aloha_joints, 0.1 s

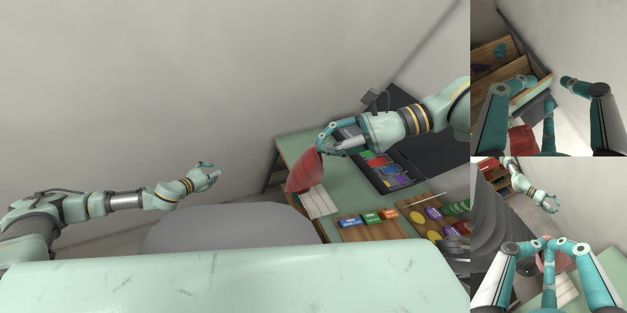R joints 14 72 5 132 143 -88 123, 331 -240 1160, 14 76 -64, 67 -55 -50, 0, tips 0 -11 144, 6 3 142, -4 4 142. L joints 41 46 -91 122 0 -49 -23, 429 58 886, 63 -56 -53, 75 63 22, 44, tips 0 30 147, 26 -15 146, -26 -15 146. Torso joints 468. Base. Head -3 56. Camera 91 -10 1492, 56 -3 -83, -5 -100 0
[0.710, 0.800, -1.581, 2.131, 0.004, -0.858, -0.407, 0.31, 0.000, 0.030, 0.147, 0.026, -0.015, 0.146, -0.026, -0.015, 0.146, 0.246, 1.251, 0.079, 2.310, 2.491, -1.532, 2.151, 0.00, 0.000, -0.011, 0.144, 0.006, 0.003, 0.142, -0.004, 0.004, 0.142, 0.468, 0.000, 0.000, 0.000, -0.053, 0.979]

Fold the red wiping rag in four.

[0.713, 0.801, -1.582, 2.126, 0.005, -0.848, -0.408, 0.31, 0.000, 0.030, 0.147, 0.026, -0.015, 0.146, -0.026, -0.015, 0.146, 0.265, 1.249, 0.059, 2.306, 2.488, -1.534, 2.155, 0.13, 0.000, 0.011, 0.130, -0.018, -0.010, 0.123, 0.018, -0.011, 0.122, 0.468, -0.001, -0.002, -0.013, -0.052, 0.979]
